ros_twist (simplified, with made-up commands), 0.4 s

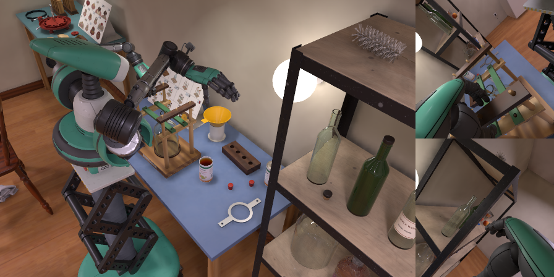R 316 -358 1380, 22 -43 -88, 40 -78 48, 96, tips 15 -12 123, 21 106 124, 4 106 125, -13 107 122, -28 104 102. L 347 236 1072, 10 -3 -99, -9 99 -4, 42, tips 15 -19 124, 24 -76 125, 7 -76 125, -10 -42 59, -22 -41 53. Base. Camera -300 -1093 2045, 46 60 -66, 80 -60 1

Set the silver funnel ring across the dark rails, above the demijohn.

right_twist: {linear: {x: 0.000, y: 0.000, z: 0.000}, angular: {x: 0.00, y: 0.00, z: 0.00}}
right_gripper: {position: 0.096}
right_thumb: {thumb_x: 0.000, thumb_y: 0.000, thumb_z: 0.000}
right_index: {index_x: 0.000, index_y: 0.000, index_z: 0.000}
right_middle: {middle_x: 0.000, middle_y: 0.000, middle_z: 0.000}
right_ring: {ring_x: 0.000, ring_y: 0.000, ring_z: 0.000}
right_little: {little_x: 0.000, little_y: 0.000, little_z: 0.000}
left_twist: {linear: {x: -0.005, y: 0.001, z: 0.037}, angular: {x: 0.00, y: 0.00, z: 0.00}}
left_gripper: {position: 0.045}
left_thumb: {thumb_x: 0.000, thumb_y: 0.000, thumb_z: 0.000}
left_index: {index_x: 0.000, index_y: 0.000, index_z: 0.000}
left_middle: {middle_x: 0.000, middle_y: 0.000, middle_z: 0.000}
left_ring: {ring_x: 0.000, ring_y: 0.004, ring_z: 0.013}
left_little: {little_x: 0.001, little_y: 0.003, little_z: 0.011}
cmd_vel: {linear: {x: 0.000, y: 0.000}, angular: {z: 0.000}}
